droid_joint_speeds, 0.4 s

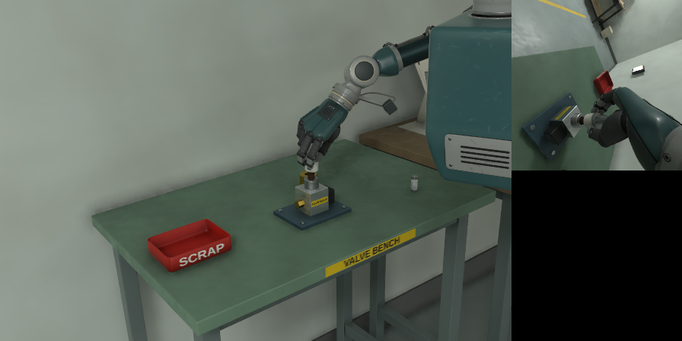R joints 93 81 -112 119 100 -33 -62, 461 -228 135, 38 -6 -92, 15 99 0, 24, tips 16 28 123, 23 66 125, 6 67 125, -10 40 61, -21 40 55. Torso joints 770. Base. Camera -107 854 604, 52 -77 -37, -84 -54 -6

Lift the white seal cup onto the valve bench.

[0.02, 0.01, 0.03, 0.01, 0.01, -0.04, 0.02, 0.92, 0.000, 0.010, -0.004, -0.001, -0.009, -0.003, -0.001, -0.006, -0.002, 0.000, 0.001, -0.004, -0.001, 0.003, -0.006, 0.000, 0.000, 0.000, 0.000]
